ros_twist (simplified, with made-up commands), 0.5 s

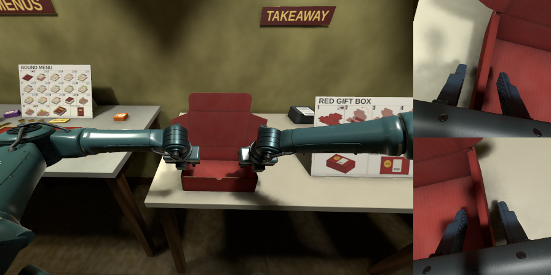R 556 -8 52, 49 13 -86, 27 -96 1, 44. L 496 220 52, 48 13 -87, 27 -96 0, 44. Base. Head 17 34. Camera 114 26 453, 79 24 -56, 29 -96 0

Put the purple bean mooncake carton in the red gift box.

right_twist: {linear: {x: -0.018, y: -0.006, z: 0.087}, angular: {x: -0.06, y: 0.25, z: 0.01}}
right_gripper: {position: 0.050}
left_twist: {linear: {x: -0.016, y: -0.007, z: 0.088}, angular: {x: -0.08, y: 0.23, z: 0.00}}
left_gripper: {position: 0.050}
cmd_vel: {linear: {x: 0.000, y: 0.000}, angular: {z: 0.000}}
head: {pan: 0.00, tilt: 0.00}
